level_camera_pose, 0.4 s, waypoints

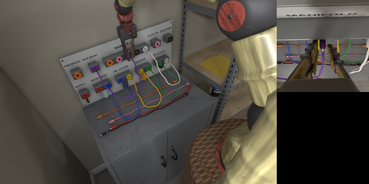R -104 482 826, -5 100 9, 86 0 51, 23. Base. Camera 781, -8 68 73, 99 11 0
R474621456495600509586500551023 B500500500

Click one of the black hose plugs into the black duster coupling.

R477615454494599509586500551023
